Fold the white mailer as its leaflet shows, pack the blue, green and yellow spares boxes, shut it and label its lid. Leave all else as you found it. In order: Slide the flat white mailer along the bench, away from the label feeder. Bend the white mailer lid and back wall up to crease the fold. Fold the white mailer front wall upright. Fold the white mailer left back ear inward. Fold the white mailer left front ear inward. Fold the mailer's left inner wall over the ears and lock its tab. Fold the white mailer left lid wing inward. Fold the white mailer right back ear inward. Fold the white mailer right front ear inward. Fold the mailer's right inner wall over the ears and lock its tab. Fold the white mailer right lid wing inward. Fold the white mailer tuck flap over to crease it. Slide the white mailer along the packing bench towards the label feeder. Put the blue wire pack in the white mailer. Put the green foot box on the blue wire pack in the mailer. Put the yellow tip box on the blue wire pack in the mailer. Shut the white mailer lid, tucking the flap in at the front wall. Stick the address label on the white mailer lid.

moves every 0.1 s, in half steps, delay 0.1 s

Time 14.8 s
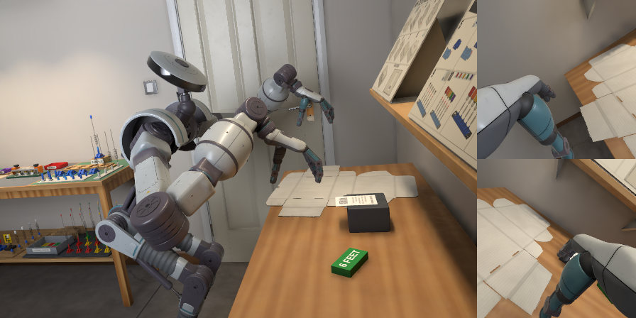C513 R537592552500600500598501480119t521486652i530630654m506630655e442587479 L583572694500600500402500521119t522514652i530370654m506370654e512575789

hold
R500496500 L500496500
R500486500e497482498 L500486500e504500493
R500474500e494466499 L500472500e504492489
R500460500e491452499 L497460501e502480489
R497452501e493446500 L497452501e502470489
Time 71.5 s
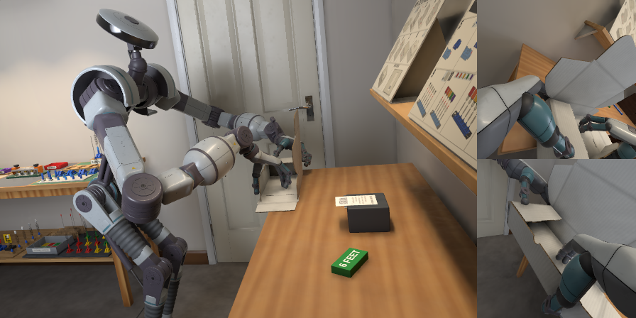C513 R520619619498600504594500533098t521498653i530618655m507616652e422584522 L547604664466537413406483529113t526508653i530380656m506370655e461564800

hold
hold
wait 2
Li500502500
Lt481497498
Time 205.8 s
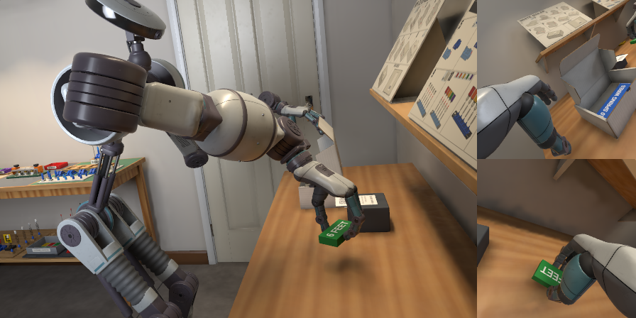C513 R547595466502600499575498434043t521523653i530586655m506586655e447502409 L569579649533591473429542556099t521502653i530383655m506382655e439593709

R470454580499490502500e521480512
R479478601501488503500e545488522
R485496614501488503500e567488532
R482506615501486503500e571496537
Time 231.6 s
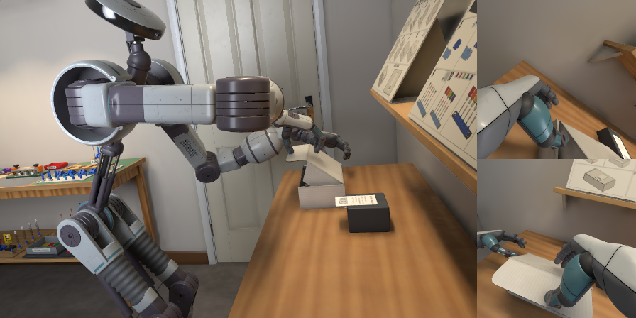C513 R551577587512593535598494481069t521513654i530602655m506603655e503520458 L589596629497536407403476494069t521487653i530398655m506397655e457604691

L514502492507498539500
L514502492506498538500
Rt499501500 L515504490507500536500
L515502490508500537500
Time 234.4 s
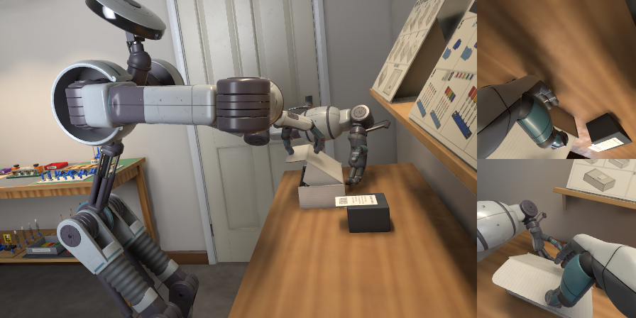C513 R551578587512593535598494481067t521514653i530602655m506603655e503520458 L593603584452518414507403476069t521487653i530398655m506397655e516570673

hold
hold
Rt500499500
R498502499500500493500 L497500501
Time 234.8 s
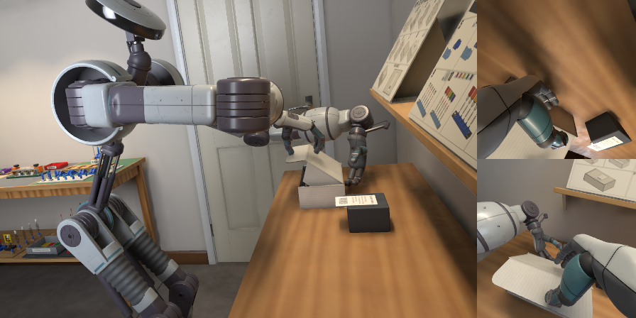C513 R551578587512593535598494481068t521514654i530602655m506603655e503520458 L593603584452517414507403477069t521487653i530398655m506397655e516570672

R497506501497500485500e501504503 L495500501
R496510500496500479500 L493502500
R497510501495500476500t500501499 L493500500
R498516499497500477500
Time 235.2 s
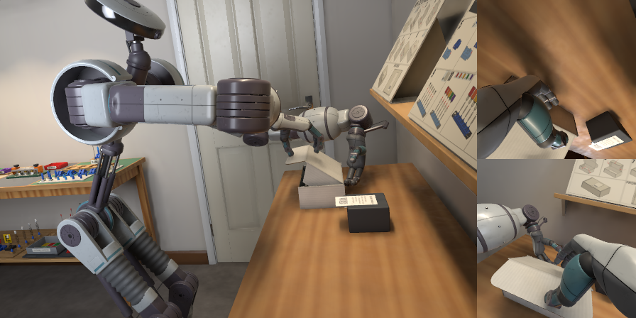C513 R551579587523591533597482481070t522512653i530602655m506603655e503521459 L592603584452517414507403477069t521487653i530398655m506397655e515570673

R503520499496500479500 L497500501
R508522498497500482500t499502500e501518505
R511522497497500485500e501514503 Lm499500500
R514522496500500488500e499514502
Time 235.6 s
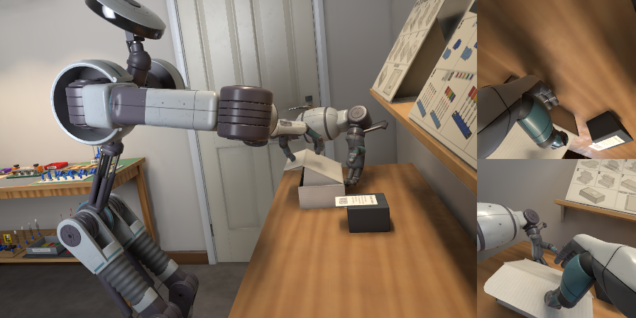C513 R552582587534588532594470482070t522512653i530602655m506603655e503525460 L592603584452517414507403477069t521487653i530398655m506398655e514570674

R517520494t498503500
R522520494500500500500
R527520493499500509500 L500500500
R529518494501500514500
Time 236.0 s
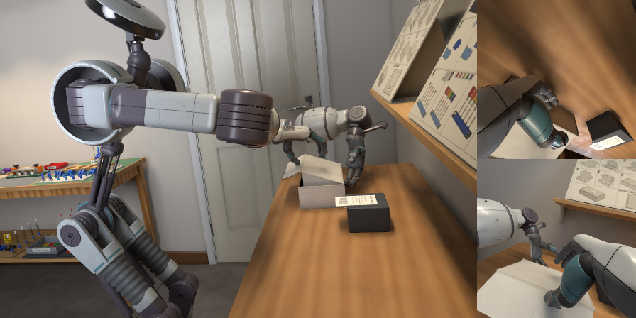C513 R556586586534588532594470482069t522513653i530602655m506603655e503527460 L592603584452517414507403477069t521487653i530398655m506397655e514571674

R532516493503500518500
R524512495503500515500t499503501e499492497
Re502492501
Rt499507500
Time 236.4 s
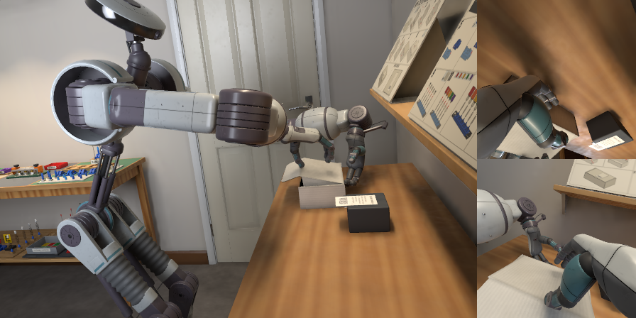C513 R560588585524591533596481482073t521509654i530602655m506603655e503525459 L592603584452517414507403477069t521487653i530398655m506397655e514570674

Rt499509500
Lm499500500
R501500498t499505500i500504500m500504500
R489498503500502496500t499501500i500508500m500507500
R475494507t499496500i500510500m500510500 Lm498500500
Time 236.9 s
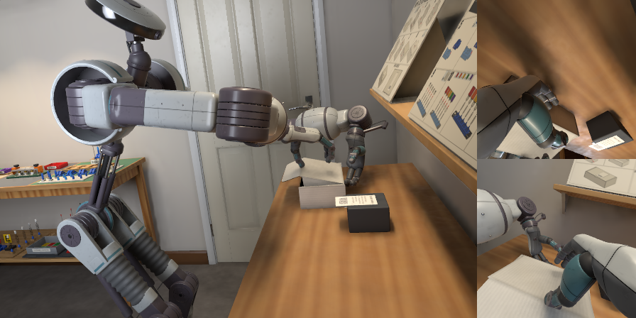C513 R559588585525591533596480481074t521511654i530606655m506606655e503526459 L592603584452517414507403477069t521487653i530398655m506398654e514571674

R467498509t500490500i500511500m500511500e502502504
R467502509t500483500i500511500m500511500 Lm500501500
R470508508t501479498i500511499m500511499 Lm501500500
R470510508501500503500t501483498i500510499m500511500
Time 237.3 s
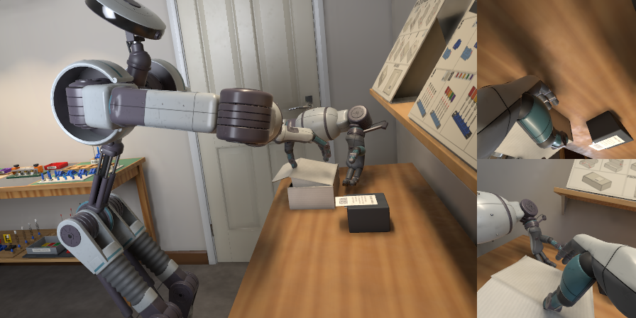C513 R553588586526591533596479481103t521497654i530620655m506620655e503527460 L592603584452517414507403477068t521487653i530398655m505398654e514571674

R473510507499500506500t501480494m500510499
R478510506496500507500t500485494i500505499m500507500
R485510505494502506500i500503499m500503500e511492518
R494508503492502507500
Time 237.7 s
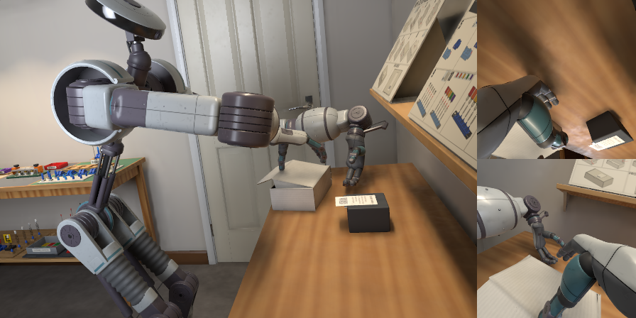C513 R548590587523592531597483481119t522479648i530629654m506630654e504528462 L592603584452517414507403477069t521487653i530398655m505398654e514571674

R502506504492502507500t496501500
R508506502492502507500t495503501
R510504499492502507500t500505502
R511504497490502506500t497508502
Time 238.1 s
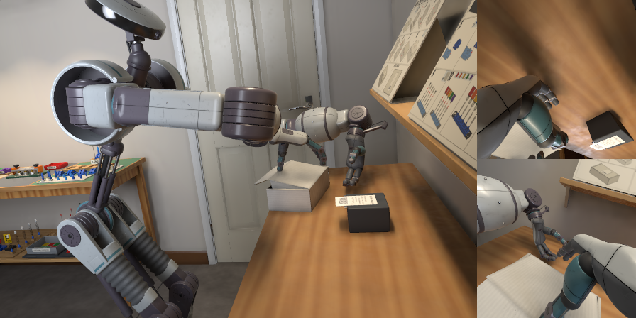C513 R549591588518595526597487480119t520478648i530630653m506630655e506525465 L592603584452517414507403477069t521487653i530398655m505398654e514571674

R512504500490500506500t503509503
R513506501492500507500t501511503
R513504501494500506500t503509503
R512504500495502504500t506507502
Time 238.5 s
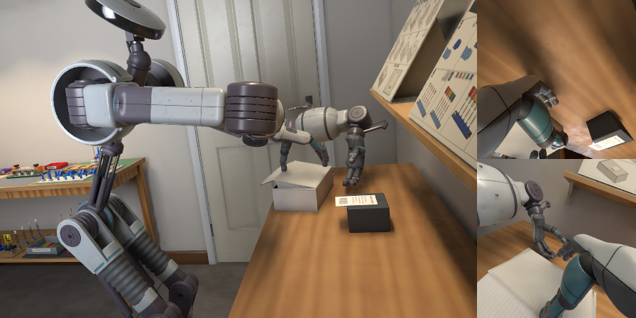C513 R550592587514597520598490480119t522488651i530630653m506630655e508523468 L592603584452517414507403477069t521487653i530398655m505398654e514571674

R510504499496502502500t504504501
R508504498
hold
Rt500502500
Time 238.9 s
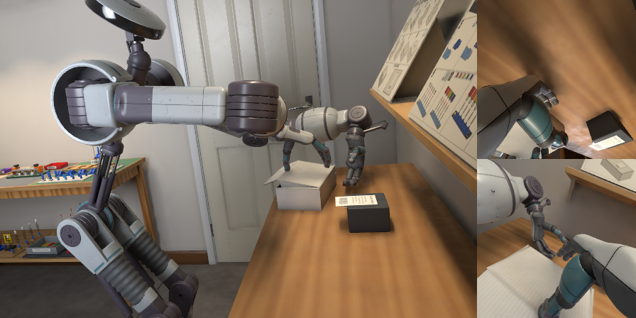C513 R552593587512598519598492480119t526490652i530630653m506630655e508523469 L592603584452517414507403477069t521487653i530398655m505398654e514571674

Rt499502500
hold
Rt498502500
hold
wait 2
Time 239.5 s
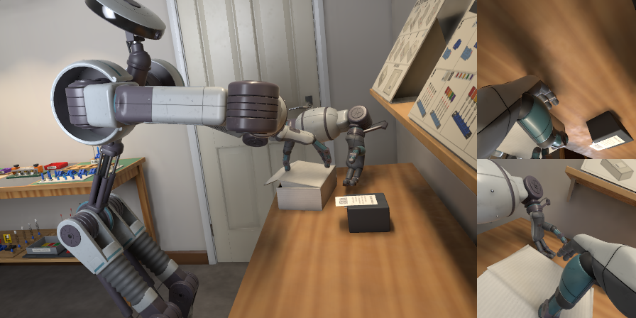C513 R552593587512597519598492480119t525490651i530630653m506630655e508523469 L592603584452517414507403477069t521487653i530398655m505398654e514571674

Rt498502501
Rt497502501
hold
Rt497502500
Rt497502500
Rt497502500
Rt497501500
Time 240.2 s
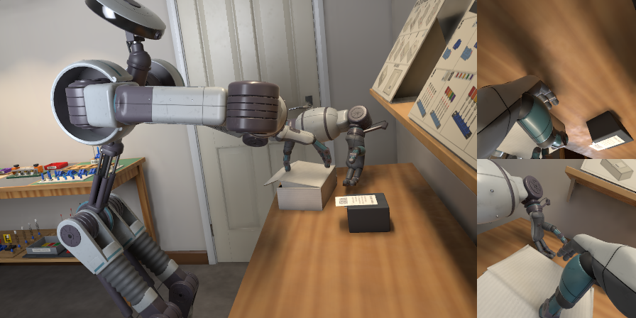C513 R552593587512597519598492480119t524491652i530630653m506630655e508523469 L592603584452517414507403477069t521487653i530398655m505398654e514571674

Rt497501500
hold
Rt496501500
hold
hold
hold
hold
Rt498502500
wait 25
Rt499501501
hold
hold
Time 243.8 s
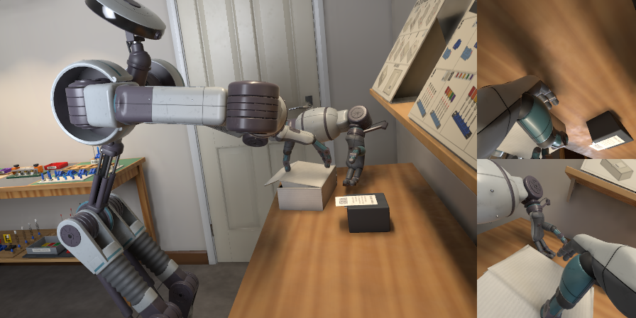C513 R552593587512597519598492480118t522491652i530630653m506630655e508523469 L592603584452517414507403477069t521487653i530398655m505398654e514571674

Rt499501500
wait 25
Rt500501500
hold
hold
hold
hold
hold
hold
hold
Rt499501500
hold
hold
hold
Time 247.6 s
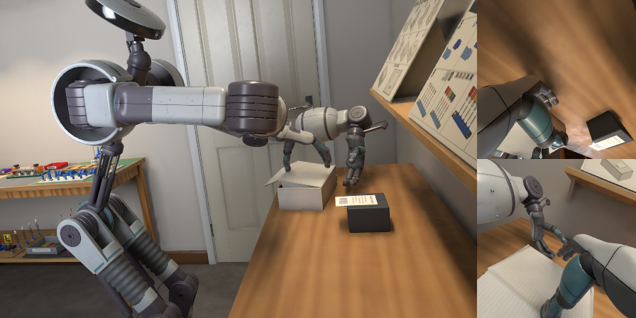C513 R552593587512597519598491480119t522491651i530630653m506630655e508523469 L592603584452517414507403477069t521487653i530398655m505398654e514571674

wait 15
R521500496e501490498
R540498491e500484496
R551494488
R551494488
